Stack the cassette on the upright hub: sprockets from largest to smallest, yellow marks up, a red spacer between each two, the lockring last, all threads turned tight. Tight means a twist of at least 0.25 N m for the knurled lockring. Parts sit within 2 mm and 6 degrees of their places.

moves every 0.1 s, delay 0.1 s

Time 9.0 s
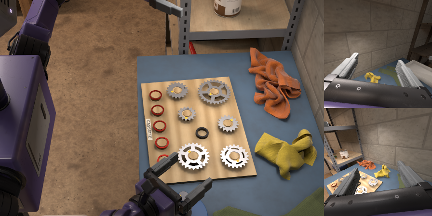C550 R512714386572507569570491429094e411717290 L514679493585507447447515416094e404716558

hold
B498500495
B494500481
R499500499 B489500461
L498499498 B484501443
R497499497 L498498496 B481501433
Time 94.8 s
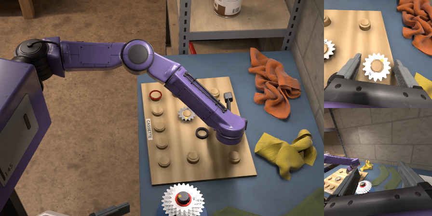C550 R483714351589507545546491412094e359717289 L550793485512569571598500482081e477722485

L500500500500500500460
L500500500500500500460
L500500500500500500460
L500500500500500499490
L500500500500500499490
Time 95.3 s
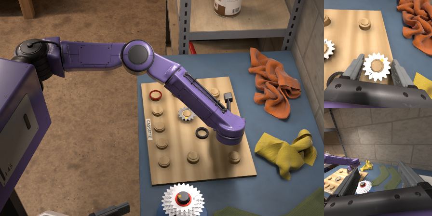C550 R483714351589507545546491412094e359717289 L550794485512569571598500482067e477722485

L500500500500500500490
hold
hold
hold
hold
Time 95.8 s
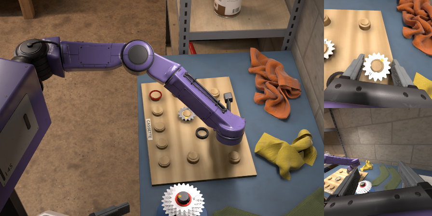C550 R483714351589507545546491412094e359717289 L550794485512569571598500482067e477722485

hold
L500495500500501500500
L500490500500503500500
L501484500500508500500
L500481498500514500500
L500479496500520500500
L498478493500524500500
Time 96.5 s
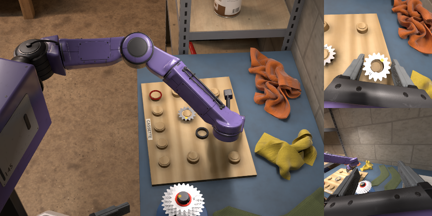C550 R483714351589507545546491412094e359717289 L550789484519569570596500474067e477718488

L497478490500526500500
L495480486500526500500
L494483483500527500500
L493485481500526500500
L492488479500527500500
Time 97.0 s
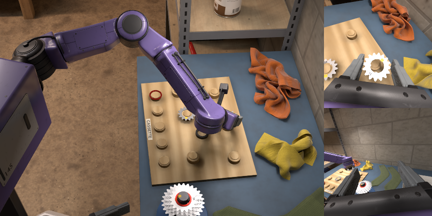C550 R483714351589507545546491412094e359717289 L549781480542569559582500442067e473709500

L491489478500526500500
L490491477500527500500
L490491477500527500500
L490492477500527501500
L490492477500526501500
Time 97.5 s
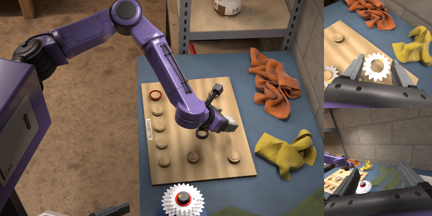C550 R483714351589507545546491412094e359717289 L546777471560569541556500417067e469705510

L490492477499526500500
L490491476499527500500
L490491476499527500500
L490491476500527500500
L490492476500527500500
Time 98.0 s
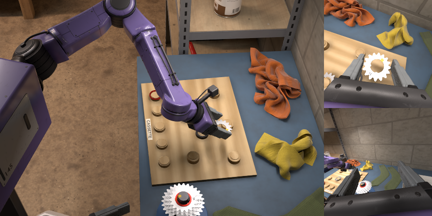C550 R483714351589507545546491412094e359717289 L542774462570569517524500403067e464704518

L490492477500527500500
L490491477500527500500
L489491477500527500500
L488491476499526500500
L488491476499527500500
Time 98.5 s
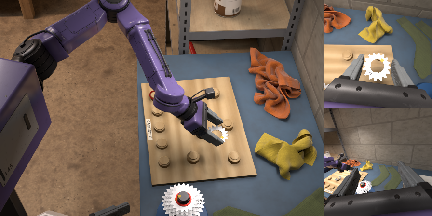C550 R483714351589507545546491412094e359717289 L538771453571570492488501401067e459705525

L489491476499527500500
L489491477500527500500
L489491477500527500500
L488491477500527500500
L488491477499527500500
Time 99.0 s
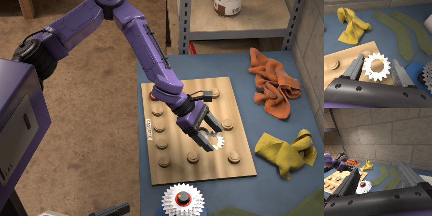C550 R483714351589507545546491412094e359717289 L534768444564570467454500411067e455706530

L488492477499526500500
L488492477499526500500e501501499
L488491477500527499500
L488492477500527500500
L488492477500527500500
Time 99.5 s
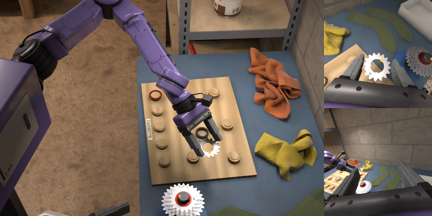C550 R483714351589507545546491412094e359717289 L529765435549570447426500433067e455706530

L487493477499527500500
L487492476499527500500
L486493476499527500500
L486493476500527500500
L486494477500528500500
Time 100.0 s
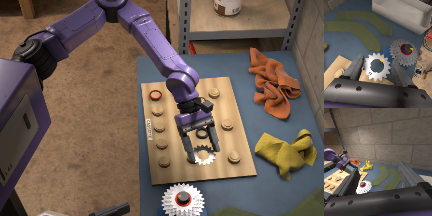C550 R483714351589507545546491412094e359717289 L524762426527569433407500462067e458707528

L486494477500528500500
L487495477499528500500
L486496477499527500500
L486496477499527500500
L486497477499527499500
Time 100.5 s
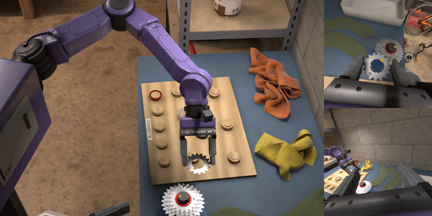C550 R483714351589507545546491412094e359717289 L519760418501569428400499498067e464709521

L487497478499527499500
L487499478500527500500
L487499478500527500500
L486499478500526500500
L486499478500526500500
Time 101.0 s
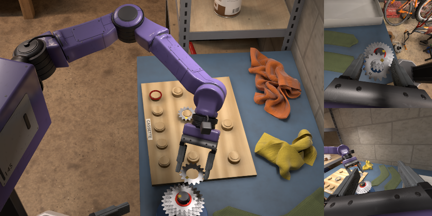C550 R483714351589507545546491412094e359717289 L515760410478569431405500530067e470711509

L486500478500526500500
L487502479500527500500
L488505480500527500500
L489510483500527500500
L491515487500525500500
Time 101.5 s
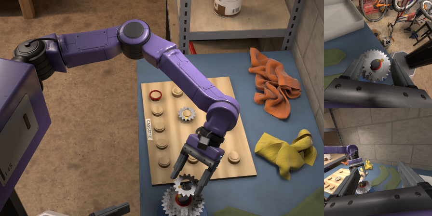C550 R483714351589507545546491412094e359717289 L509760401453569445423500564067e476711492

L494516491500521500500
L496515496500516500500
L498510498
hold
hold
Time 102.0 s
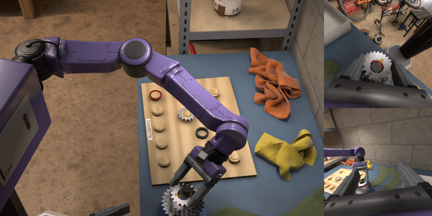C550 R483714351589507545546491412094e359717289 L507765398442569457441499581067e477714477

L500501501
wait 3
L500500500
L500501500
L500503500
L500505500
L500506500
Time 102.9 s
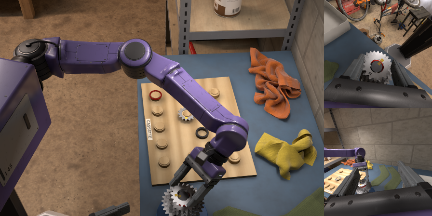C550 R483714351589507545546491412094e359717289 L507766398441569458441500581067e477715476

L500507500
L500507500
L500507500
L500507500
L500508500
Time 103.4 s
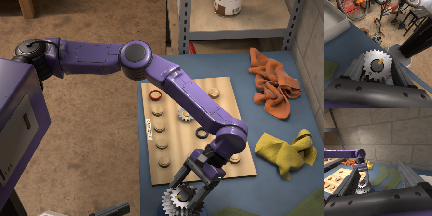C550 R483714351589507545546491412094e359717289 L507769398441569458441500581067e477716476

L500507500
L500506500
hold
hold
hold
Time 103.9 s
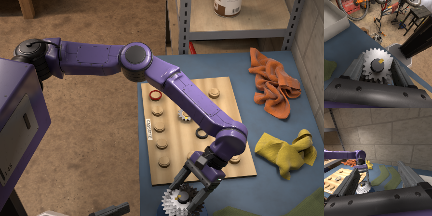C550 R483714351589507545546491412094e359717289 L507771398441569457441500581067e477718475

hold
L500501500500500500511
L500499500
L500493500
L500483500
L499475502500497500500
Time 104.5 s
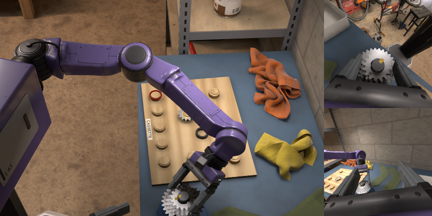C550 R483714351589507545546491412094e359717289 L507771398441569457441500581078e477717476

L499471505500493500500
L498473517500487500500
L496478530500481500480
L494488544500477499500
L492497551500475499500
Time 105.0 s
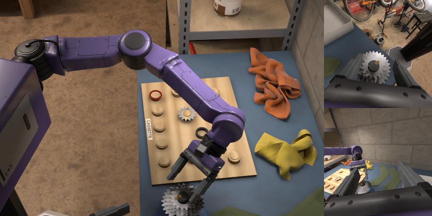C550 R483714351589507545546491412094e359717289 L507762401447569452433500574077e477712486

L491504554500474500500e471498582
L490508554500474500500
L490510554500474500500
L490510555500474500500
L491510556500474500500
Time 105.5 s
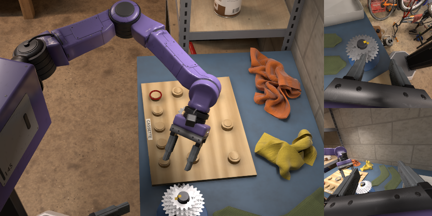C550 R483714351589507545546491412094e359717289 L504762422467570437412501547058e466711518

L492510556501474501500
L491510555501474501500
L491510554501474500500
L491510555500474500500
L492510555500474500500
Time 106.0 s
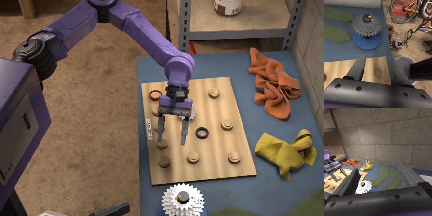C550 R483714351589507545546491412094e359717289 L501766443491570429401500513058e446716539

L492510556500474500500
L492510556501474501500
L492510556501474501500
L492510556501474501500
L492511557501474500500
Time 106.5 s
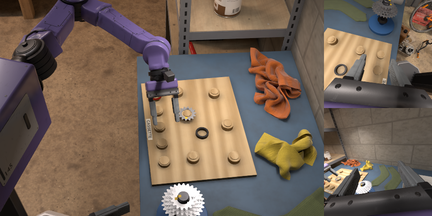C550 R483714351589507545546491412094e359717289 L497770465516570431402500478058e420724550

L492511557501474500500
L492511558501474500500e439507498
L491511557501474501500e445505494
L492510557501474501500e448503492
L492511557501474501500e450503490
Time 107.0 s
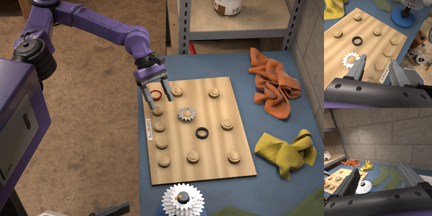C550 R483714351589507545546491412094e359717289 L494774487538571441416500446058e396729551

L492513557501474501500e456503488
L492516555501474500500e460502487
L493523547500475500500e468503488
L495529536500477500500e477502491
L497531523500482501500
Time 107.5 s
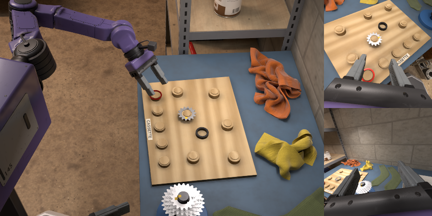C550 R483714351589507545546491412094e359717289 L491780508556572458439500421058e379730547

L499526512501487500500
L499518505
hold
L499504500500499500500
hold
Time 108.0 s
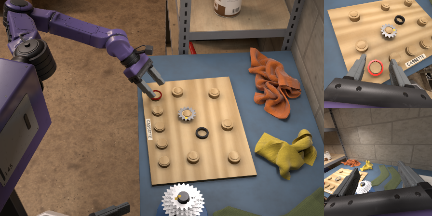C550 R483714351589507545546491412094e359717289 L491789514562572468454500411058e376731545

hold
hold
L501506501
L501512502
L501516502
L500515501
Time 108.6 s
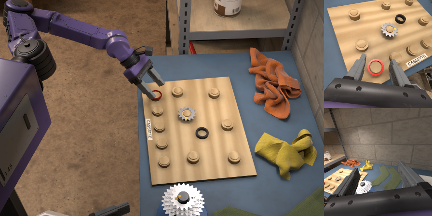C550 R483714351589507545546491412094e359717289 L491790514562572468454500411058e376732546

hold
hold
hold
L500501500
L500501500500500501460
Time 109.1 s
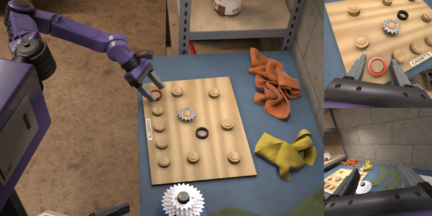C550 R483714351589507545546491412094e359717289 L491794514562572468454500411058e377732546

L500501500500500501460
L500500500500500500460
L500500500500500500490
L500500500500500500490
L500500500500500500490
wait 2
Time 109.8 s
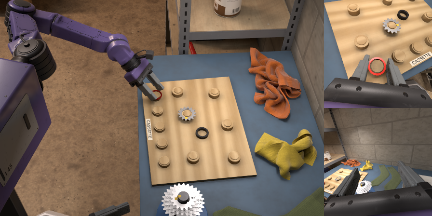C550 R483714351589507545546491412094e359717289 L491794514562572468454500411043e377732546

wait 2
L500494500
L500487499500501500500
L501476495500502500500
L502468489500504500500
L504465474500505500500
L507466458500507500500
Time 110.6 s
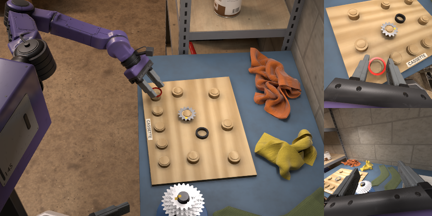C550 R483714351589507545546491412094e359717289 L491789514561572467453500412043e377731546

L510471443500508500500
L511476434500508500500
L512479430500509500500
L512480429500509499500
L511481428500509499500
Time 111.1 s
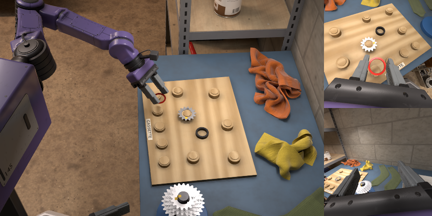C550 R483714351589507545546491412094e359717289 L494778493557572462444500417043e387730549

L511481428499509499500
L511481428499508500500
L512480428500509500500
L512480428500509500500
L511481428500509500500
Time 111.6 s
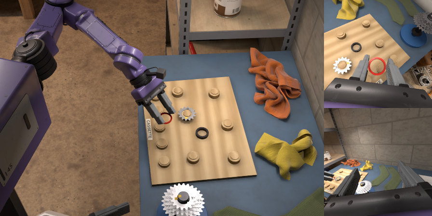C550 R483714351589507545546491412094e359717289 L499770466553572455435500424043e413727552

L511481428500508500500
L511481428500508499500
L512482428499509499500
L512484427499509499500e563475456
L512487427499509500500
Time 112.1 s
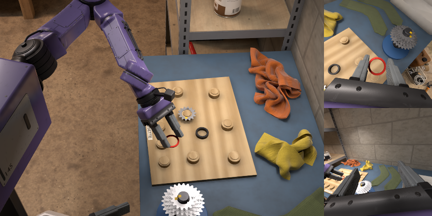C550 R483714351589507545546491412094e359717289 L504763438548572450427501432043e442715542

L512489427499509500500
L511493428499508500500
L511497431499508500500
L509505440500507500500
L508511452500507500500
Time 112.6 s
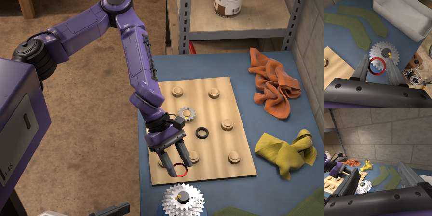C550 R483714351589507545546491412094e359717289 L508760410541572444420500441043e463708521

L505517469
L504518483499504500500
L502515494
hold
hold
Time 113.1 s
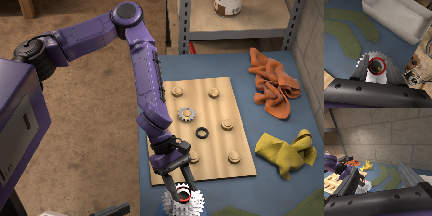C550 R483714351589507545546491412094e359717289 L510765397537572442416500446043e470709509

hold
hold
hold
L500501501
L500502501
L500504500
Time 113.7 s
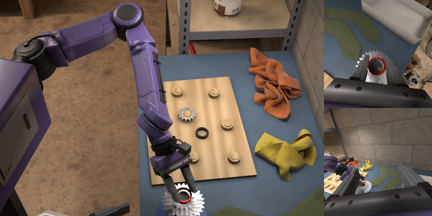C550 R483714351589507545546491412094e359717289 L510766397537572441416500447043e470709509

L500505500
L500506500
L500506500
L500507500
L500507500
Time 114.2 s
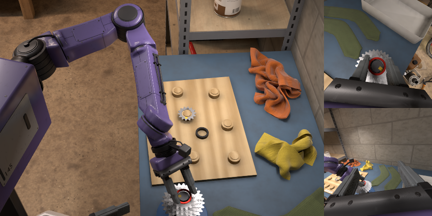C550 R483714351589507545546491412094e359717289 L510768397537572441415500447043e470710509

L500507500
L500506500
hold
hold
hold
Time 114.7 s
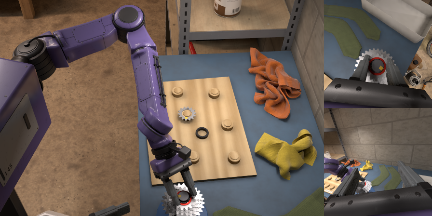C550 R483714351589507545546491412094e359717289 L510770397537572441416500447043e470711509

L500501500500500500511
L500499500
L500493500
L500485501500499500500
L501475504500496500500
L501470510500492499500
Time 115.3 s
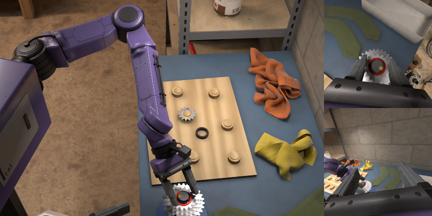C550 R483714351589507545546491412094e359717289 L510769397537572441416500446054e470711509

L503475525499486499500
L504484542499480499519
L505497556499477499500
L506505563499475499500
L505511566499474499500
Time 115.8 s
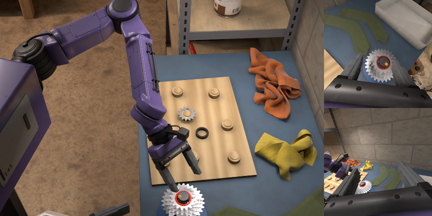C550 R483714351589507545546491412094e359717289 L511761408548571448427500432073e466707516

L506513566499474499500
L505514566499473498500
L505514567499473498500
L505515567500473498500
L505514568500474498500
